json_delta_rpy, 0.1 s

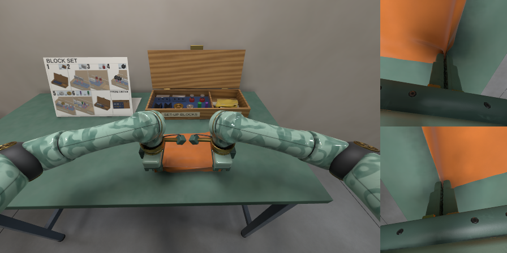R 430 -93 893, 3 1 -100, 100 0 3, 2. L 429 110 893, 2 1 -100, -100 0 -2, 3. Base. Head 0 43. Camera 164 0 1342, 73 0 -68, 0 -100 0

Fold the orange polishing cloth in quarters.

{"right": {"position": {"x": -5.3, "y": -0.6, "z": -3.3}, "grip": 0.01}, "left": {"position": {"x": -5.2, "y": -0.1, "z": -2.3}}}
